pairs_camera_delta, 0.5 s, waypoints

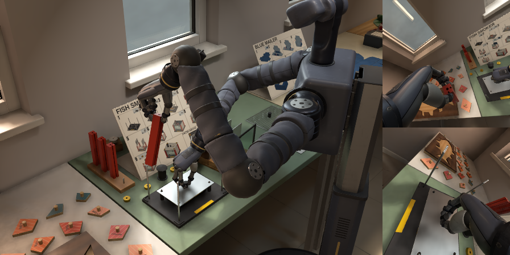R -19 202 1559, 0 86 52, -87 25 -42, 7, tips 14 35 124, 23 57 125, 6 57 125, -10 43 56, -22 42 51. L -92 -30 1192, 2 85 52, 86 25 -45, 19, tips 16 -30 124, 24 -64 125, 7 -64 125, -10 -43 56, -22 -42 50. Base. Camera 1062, -1 -85 -53

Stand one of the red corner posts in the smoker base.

R: position x=+1 y=+0 z=+1 grip=+11 thumb thumb_x=+0 thumb_y=-6 thumb_z=+0 index index_x=+0 index_y=+6 index_z=+0 middle middle_x=+0 middle_y=+6 middle_z=+0 ring ring_x=+0 ring_y=+0 ring_z=+1 little little_x=+0 little_y=+0 little_z=+0 | L: position x=+0 y=-1 z=+0 rotation rx=+0.0 ry=+0.0 rz=+0.1 grip=-15 thumb thumb_x=+1 thumb_y=-17 thumb_z=-5 index index_x=-1 index_y=+7 index_z=-3 middle middle_x=-1 middle_y=+9 middle_z=-4 ring ring_x=+0 ring_y=+1 ring_z=+0 little little_x=+1 little_y=+0 little_z=+0 | base forward=+0 left=+0 turn_left=+0.0
